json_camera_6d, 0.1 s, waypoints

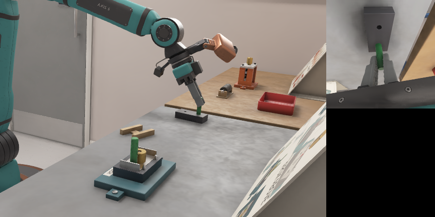R 109 -21 1042, 43 90 11, 25 -24 94, 12. Camera 307, 8 -96 -26
{"arm": {"position": [0.109, -0.021, 1.042], "rotation": [-0.868, 0.376, 0.323, 0.246, -0.239, 0.939], "gripper": 0.012}}

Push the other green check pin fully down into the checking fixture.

{"arm": {"position": [0.110, -0.024, 1.042], "rotation": [-0.869, 0.371, 0.328, 0.252, -0.239, 0.938], "gripper": 0.000}}
